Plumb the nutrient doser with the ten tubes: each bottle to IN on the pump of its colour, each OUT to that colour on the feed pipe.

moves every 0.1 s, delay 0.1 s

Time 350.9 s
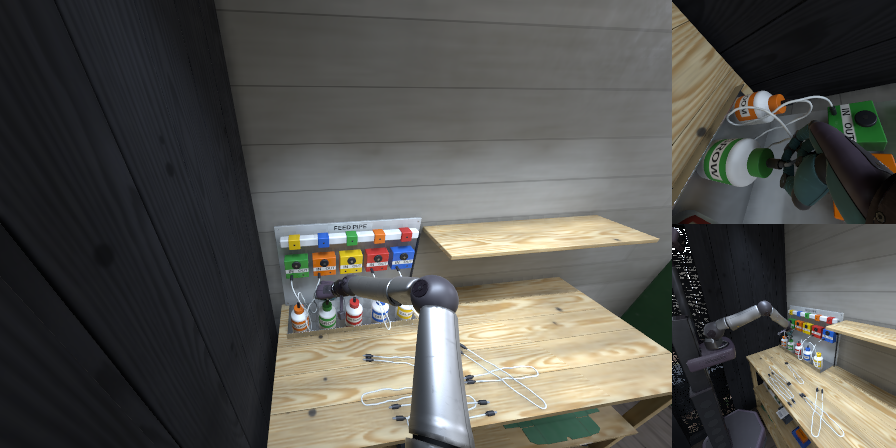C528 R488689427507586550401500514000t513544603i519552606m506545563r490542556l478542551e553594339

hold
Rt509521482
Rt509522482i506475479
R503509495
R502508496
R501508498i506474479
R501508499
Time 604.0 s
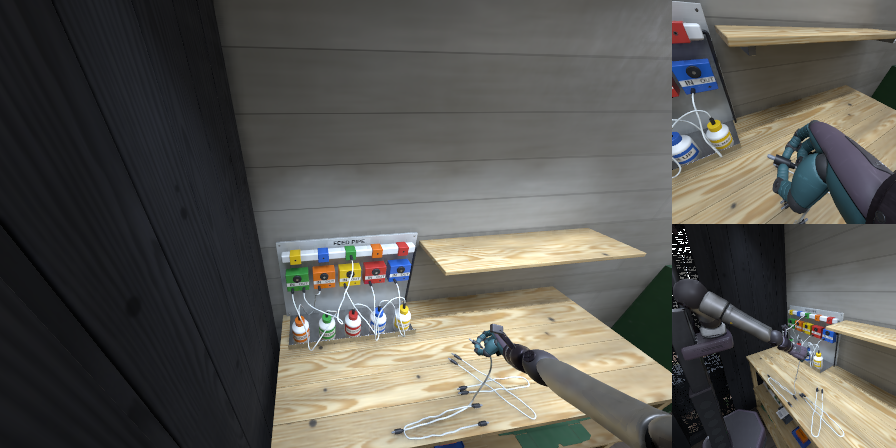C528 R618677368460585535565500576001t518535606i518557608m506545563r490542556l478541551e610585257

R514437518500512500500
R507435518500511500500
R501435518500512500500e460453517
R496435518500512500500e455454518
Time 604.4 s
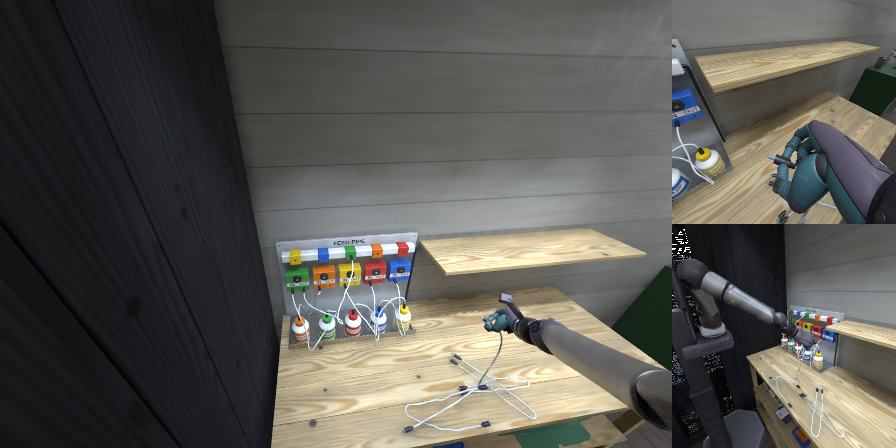C528 R623657374465585540575500566001t518535606i518557608m506545563r490542556l478541551e600569263

R493435518500512500500
R491434518500512500500
R491434519500511499500
R491434519500512499500
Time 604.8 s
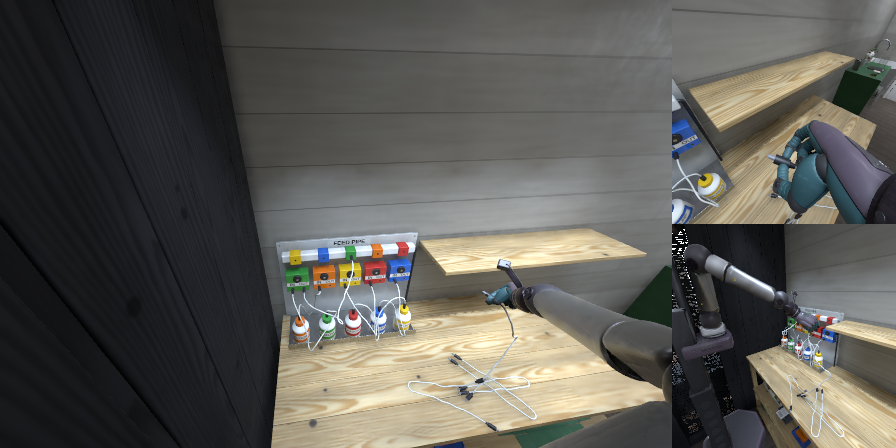C528 R622635381470585545584500555001t518535606i518557608m506545563r490542556l478541551e585554269

R492445515500510500500
R495465508
hold
hold
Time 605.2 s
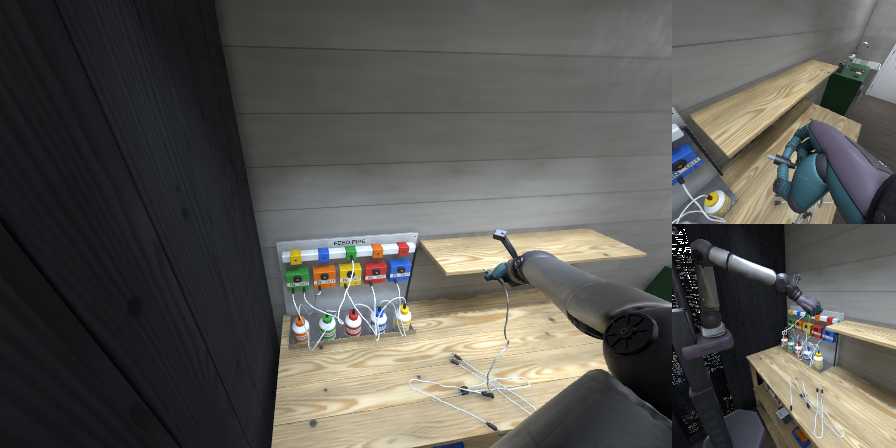C528 R621619386475585547589500546001t518535606i518557608m506545563r490542556l478541551e571546273

hold
hold
hold
hold
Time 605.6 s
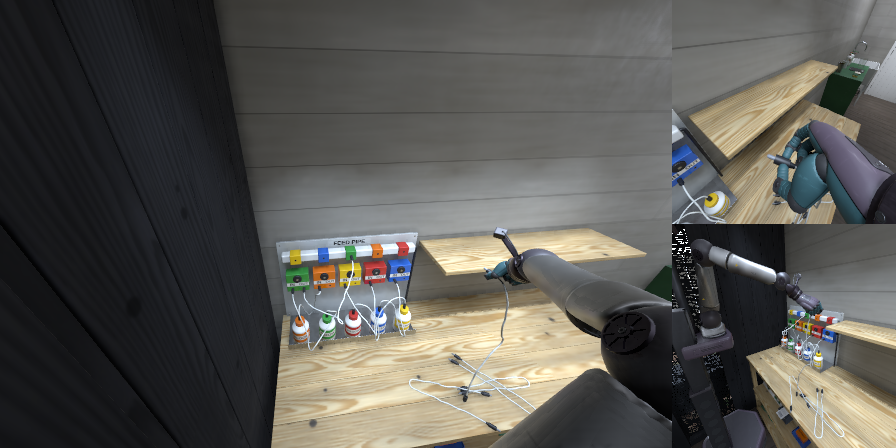C528 R620618386475585547589500546001t518535606i518557608m506545563r490542556l478541551e570546273

R499499499
hold
hold
hold
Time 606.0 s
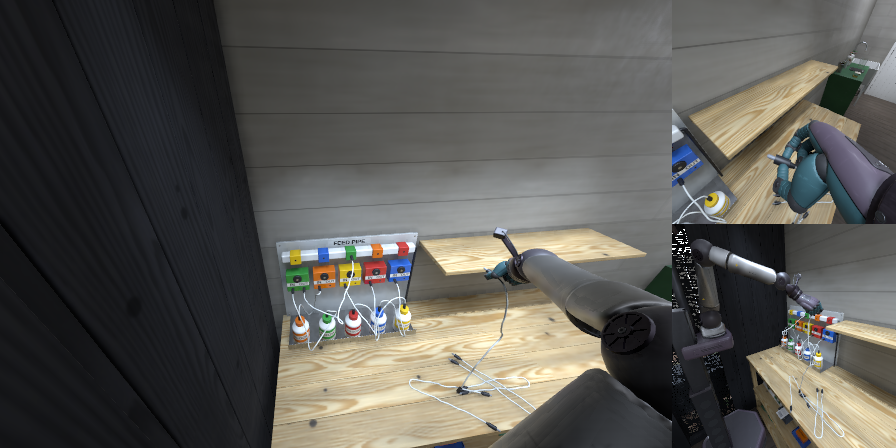C528 R620618386475585547589500546001t518535606i518557608m506545563r490542556l478541551e570546273

hold
hold
hold
hold
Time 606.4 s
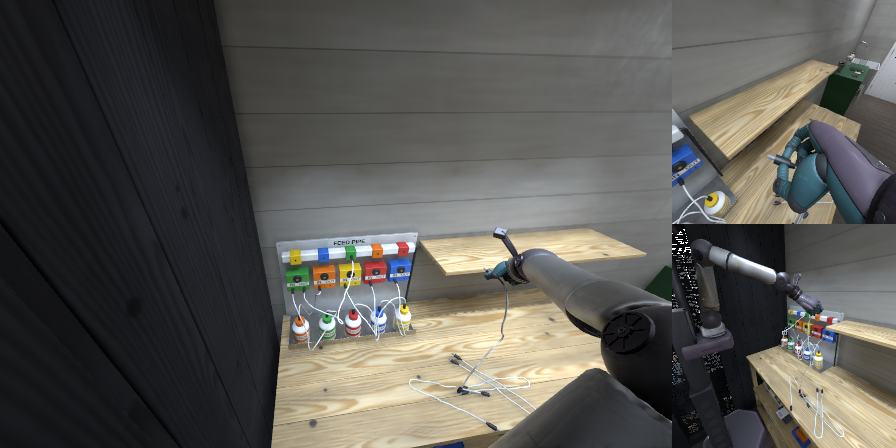C528 R620618386475585547589500546001t518535606i518557608m506545563r490542556l478541551e570546273

hold
hold
hold
R482485496499501501500
R464471493498502503500
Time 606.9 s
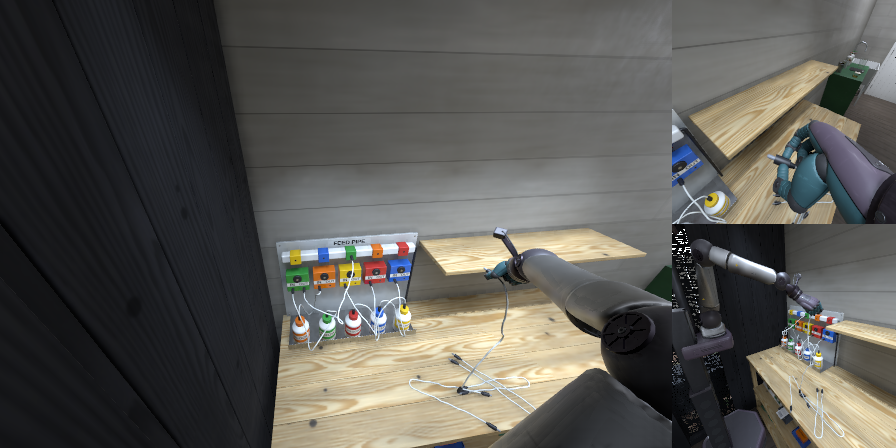C528 R620618386475585547589500546001t518535606i518557608m506545563r490542556l478541551e570546273

R447465490497503505500
R438470487497504506500e453482484
R434480486497505507500e453485484
R433488486497506508500e454487484
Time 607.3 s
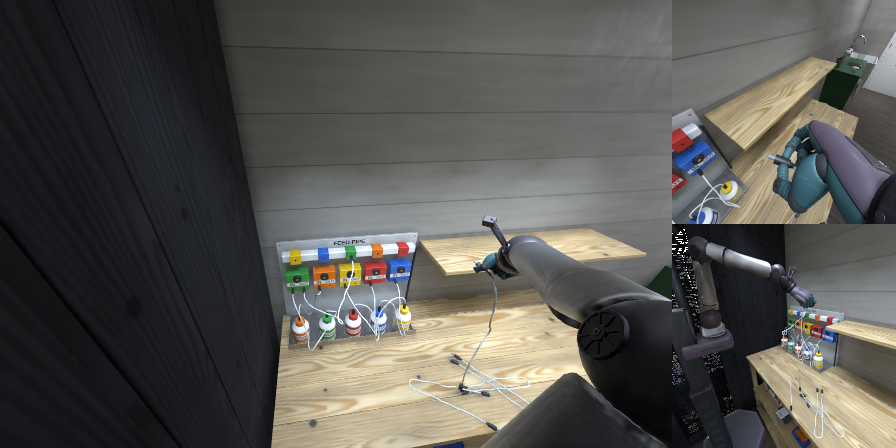C528 R606609384473585546590505543001t518535606i518557608m506545563r490542556l478541551e558540270

R432495486496506508500
R432499486496506508500
R431502486497506508500
R432504486497506508500
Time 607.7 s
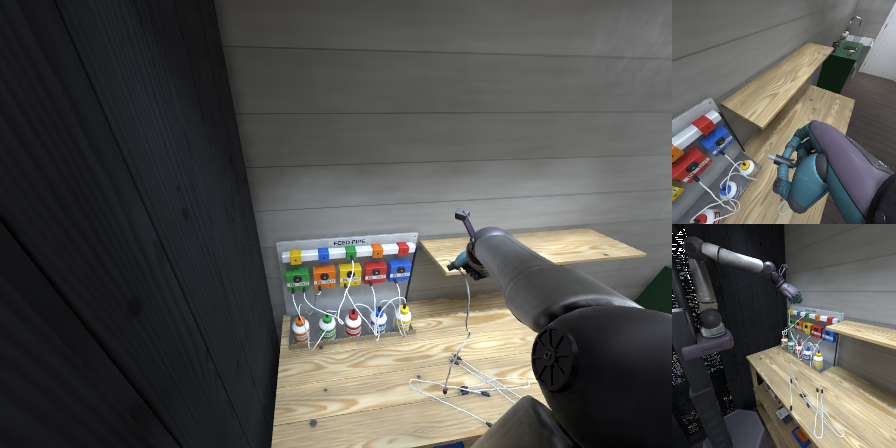C528 R583607379469584545592515536001t518535606i518557608m506545563r490542556l478541551e543536265

R432505486497506508500
R433506486497505508500
R433508485497505508500
R433510485497505508500
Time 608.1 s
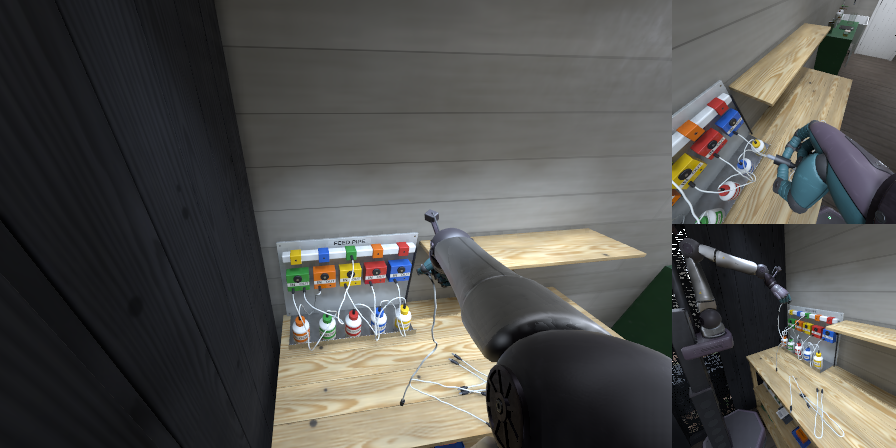C528 R560608375464582545593524529001t518535606i518557608m506545563r490542556l478541551e532535259

R433512484498506508500
R434513484498506508500e482502487
R434514483498506508500
R435516484498506508500
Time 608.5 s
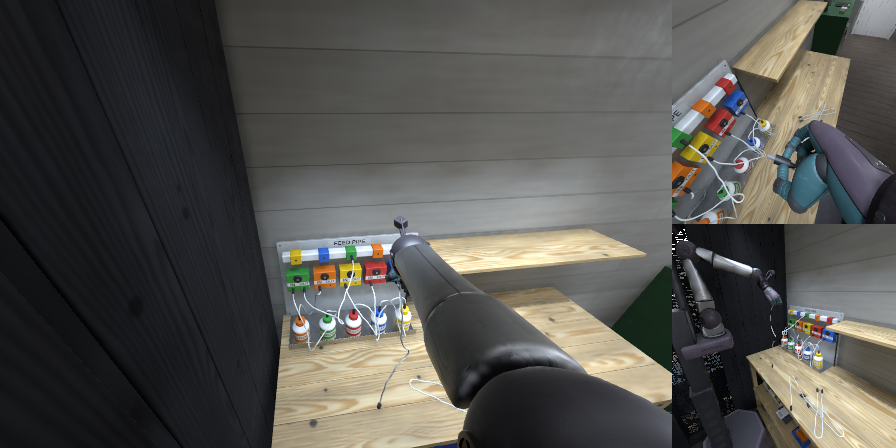C528 R537612370460580546592533522001t518535606i518557608m506545563r490542556l478541551e525536254

R435517486498506508500
R437519490498505508500
R447518500498504507500
R457516511499503506500
